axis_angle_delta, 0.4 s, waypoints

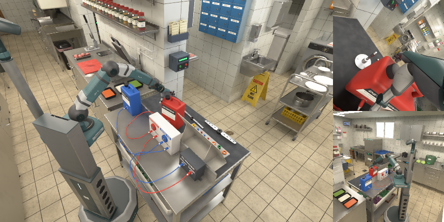R 603 -389 239, -6 -14 -99, 91 -41 0, 96, tips 15 -33 111, 21 126 111, 4 126 112. Base. Camera -555 -802 1138, 72 26 -64, 34 -94 1

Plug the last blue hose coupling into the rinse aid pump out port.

position: 0.0 0.3 6.5; rotation: -0.66 0.44 -0.60 0.1; thumb: 0.0 0.0 0.0; index: 0.0 0.0 0.0; middle: 0.0 0.0 0.0
base: 0.0 0.0 0.0
